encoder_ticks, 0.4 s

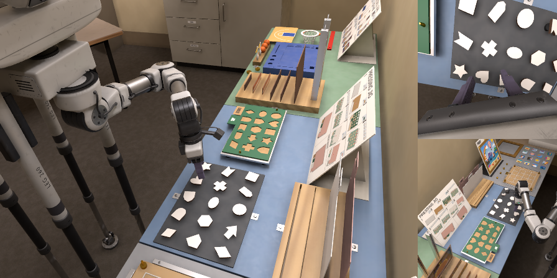R joints -85 81 85 143 98 97 -82, 555 76 85, 12 1 -99, 43 -90 4, 58. Torso joints 642. Base. Camera 896 -564 786, -33 70 -63, 93 37 -8
1079,2971,3016,3670,3158,3149,1118,58,642,0,0,2048

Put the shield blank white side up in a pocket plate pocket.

1204,2957,3103,3670,3166,3144,1111,55,642,0,0,2048
